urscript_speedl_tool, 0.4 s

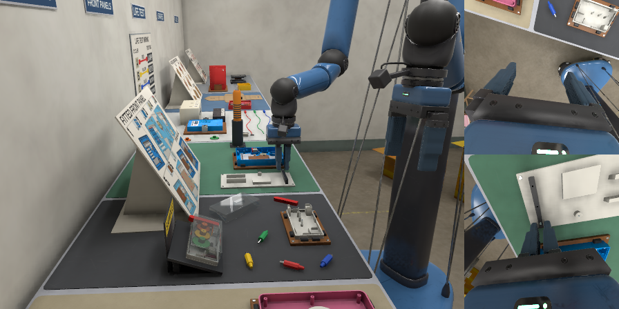R 144 394 1040, 0 100 0, -100 0 -3, 13. L 310 221 618, -7 99 -9, -12 8 99, 94. Base. Camera 1227, -1 32 95, 100 2 0

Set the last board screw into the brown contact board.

speedl(in_tool([0.000, 0.000, 0.000, 0.00, 0.00, 0.00]), a=5) # right
rq_move(255) # right
speedl(in_tool([0.000, 0.000, 0.000, 0.00, 0.00, 0.00]), a=5) # left
rq_move(0) # left
set_base([0.000, 0.000, 0.000])
